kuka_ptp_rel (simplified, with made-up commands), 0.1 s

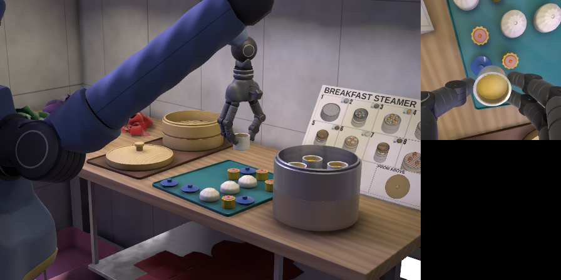R joints -23 132 23 107 -71 35 -11, 666 -505 949, 0 1 -100, -78 62 0, 43, tips 0 -33 176, 15 33 178, -15 32 178. Torso joints 435. Base. Camera -1017 -1061 1455, 89 35 -28, 37 -93 0

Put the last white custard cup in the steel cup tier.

PTP_REL {A1 2.56, A2 -0.94, A3 -1.34, A4 0.19, A5 -1.77, A6 0.26, A7 -0.52}
GRIP(28.2)
